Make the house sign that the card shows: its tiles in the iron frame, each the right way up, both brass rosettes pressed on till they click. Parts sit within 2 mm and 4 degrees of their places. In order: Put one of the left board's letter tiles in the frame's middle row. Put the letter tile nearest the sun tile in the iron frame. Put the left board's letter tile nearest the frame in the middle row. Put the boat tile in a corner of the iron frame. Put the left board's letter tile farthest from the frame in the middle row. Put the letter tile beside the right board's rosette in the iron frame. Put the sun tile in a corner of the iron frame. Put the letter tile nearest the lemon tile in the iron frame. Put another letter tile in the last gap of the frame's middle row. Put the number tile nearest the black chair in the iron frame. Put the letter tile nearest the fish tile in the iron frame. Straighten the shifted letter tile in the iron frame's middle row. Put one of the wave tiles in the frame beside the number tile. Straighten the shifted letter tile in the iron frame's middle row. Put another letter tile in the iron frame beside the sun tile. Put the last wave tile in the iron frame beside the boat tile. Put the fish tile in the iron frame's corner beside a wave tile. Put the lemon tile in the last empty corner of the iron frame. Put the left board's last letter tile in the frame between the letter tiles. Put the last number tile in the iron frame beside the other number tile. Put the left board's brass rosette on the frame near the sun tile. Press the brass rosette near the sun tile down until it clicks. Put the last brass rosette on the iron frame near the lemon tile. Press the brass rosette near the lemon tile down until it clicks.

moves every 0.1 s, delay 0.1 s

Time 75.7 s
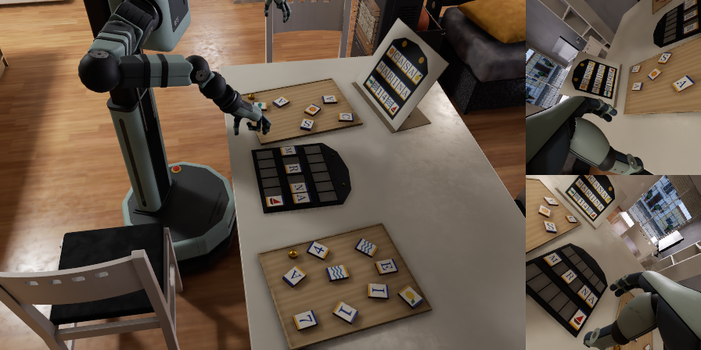C547 R498723513500600500599500515067t513500605i520579605m505579605r492534556e416651479 L516725680500600500410500544067t513501604i520421605m505421605r492466555e473612693

B505502563
B504502558
B504502551
B503502543
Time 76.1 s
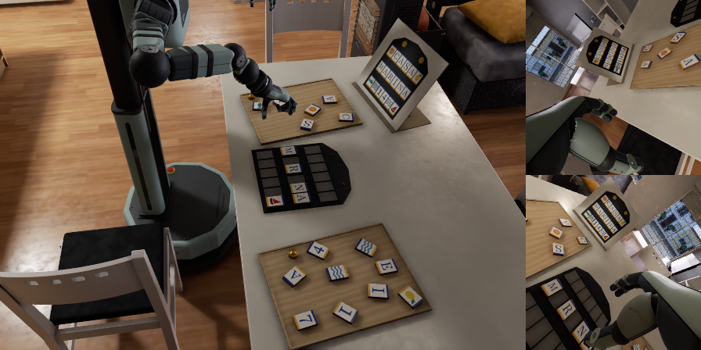C547 R516723532500600500594500533067t513500605i520579605m505579605r492534556e442651483 L503725700500600500404500526067t513501604i520421605m505421605r492466555e458612704

B503501536
B502501529
B501501520
B501500512
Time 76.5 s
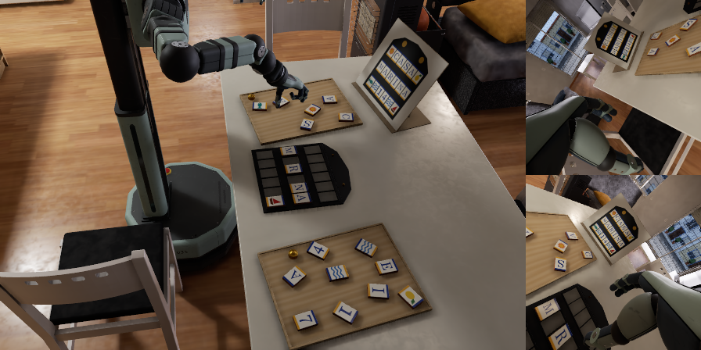C547 R525723545500600500590500544067t513500605i520579605m505579605r492534556e457651488 L493725710500600500401500515067t513501604i520421605m505421605r492466555e448612710

hold
B506496501
B515491500
B526485500
